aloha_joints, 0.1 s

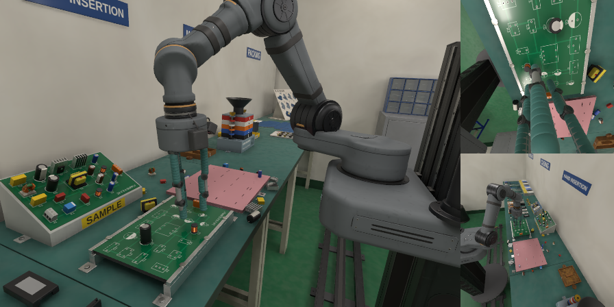R joints 21 -72 30 99 -16 66 -90, 423 221 76, -8 -5 -100, 86 51 -9, 41. Torso joints 662. Base. Camera 152 669 353, 36 -89 -28, -92 -39 5
[0.374, -1.256, 0.525, 1.719, -0.276, 1.156, -1.564, 0.32, 0.662, 0.000, 0.000, 0.000]

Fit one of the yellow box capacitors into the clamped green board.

[0.514, -1.374, 0.421, 1.932, -0.237, 1.012, -1.532, 0.32, 0.662, 0.000, 0.000, 0.000]
